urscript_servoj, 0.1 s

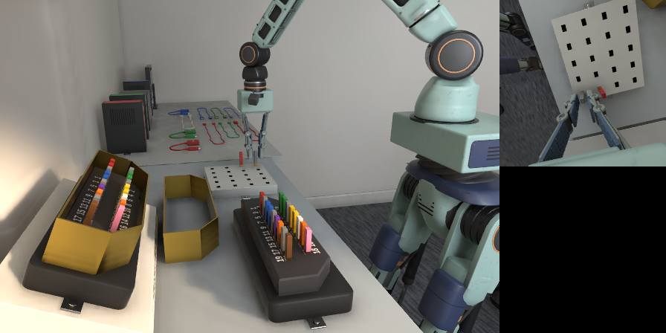R joints 30 40 -10 104 11 37 -135, 422 -296 69, 0 1 -100, 100 -1 0, 20. Torso joints 427. Base. Camera 675 810 394, -20 -93 -31, -98 21 -1
servoj([0.5196, 0.6909, -0.1677, 1.8134, 0.1864, 0.6544, -2.3580])
rq_move(218)
set_torso([0.427])
set_base([0.000, 0.000, 0.0000])

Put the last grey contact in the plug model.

servoj([0.5206, 0.6952, -0.1659, 1.8170, 0.1873, 0.6431, -2.3575])
set_base([0.000, 0.000, -0.0001])
